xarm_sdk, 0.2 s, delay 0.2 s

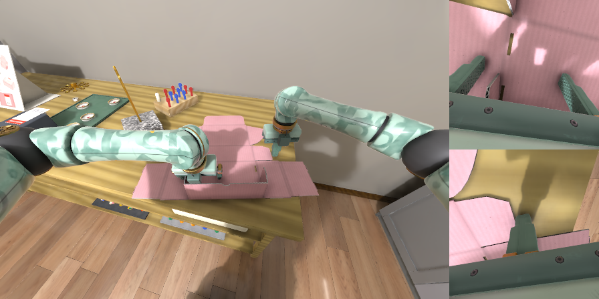R 608 -191 12, 1 -4 -100, 2 -100 4, 0. L 500 78 17, 31 0 -95, 1 -100 0, 110. Base. Head 0 46. Camera 221 -1 428, 70 0 -72, 0 -100 0
right.set_servo_cartesian([607.5, -191.1, 12.4, 177.8, -0.3, 1.3])
right.set_gripper_position(0)
left.set_servo_cartesian([500.4, 77.6, 17.1, 180.0, -18.0, 0.4])
left.set_gripper_position(850)
base.move(0.0, 0.0, 0.0)
head.move(0.0, 46.0)

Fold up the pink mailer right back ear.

right.set_servo_cartesian([608.8, -183.4, 17.8, 178.0, -0.2, 1.4])
left.set_servo_cartesian([499.0, 77.4, 2.0, 179.4, -17.7, 0.5])
base.move(0.0, 0.1, 0.0)
head.move(-0.1, 46.1)
